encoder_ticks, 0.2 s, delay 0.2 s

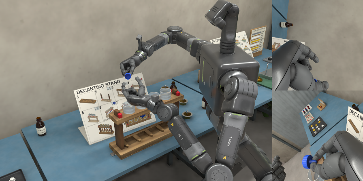R joints 102 73 -99 126 83 -21 98, 435 -121 366, 2 95 -32, 98 -8 -19, 0, tips 15 36 124, 16 54 126, 6 45 63, -10 42 56, -22 42 51. L joints 22 34 -29 134 24 -28 148, 425 38 398, 20 -85 49, -93 0 37, 30, tips 15 -15 125, 15 -78 126, 7 -44 74, -10 -40 66, -21 -39 60. Torso joints 337. Base. Camera 443 1126 910, -3 -89 -45, -100 6 -4
3210,2877,916,3486,2996,1810,3166,0,15,36,124,16,54,126,6,45,63,-10,42,56,-22,42,51,2297,2433,1719,3567,2321,1727,3737,30,15,-15,125,15,-78,126,7,-44,74,-10,-40,66,-21,-39,60,337,0,0,2048

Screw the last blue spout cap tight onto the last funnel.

2926,2825,1143,3531,2496,1861,3735,0,17,48,120,19,42,121,6,44,63,-11,42,56,-22,42,51,2297,2433,1719,3567,2321,1727,3737,30,15,-15,125,15,-78,126,7,-44,74,-10,-40,66,-21,-39,60,337,0,0,2048
